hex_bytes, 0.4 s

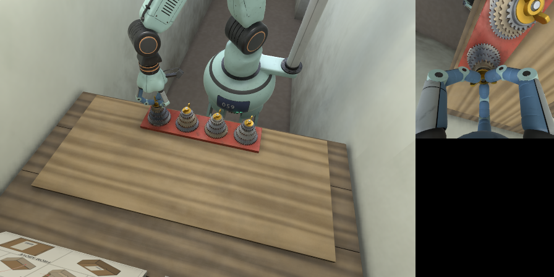R -159 624 607, 0 100 0, -24 0 -97, 12, tips 0 -16 130, 13 2 129, -12 6 130. Base. Camera 730, 3 81 59, 100 -3 0

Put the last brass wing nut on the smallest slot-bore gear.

7F88047F4800800800E6480078F8378807E381A782864836800800800
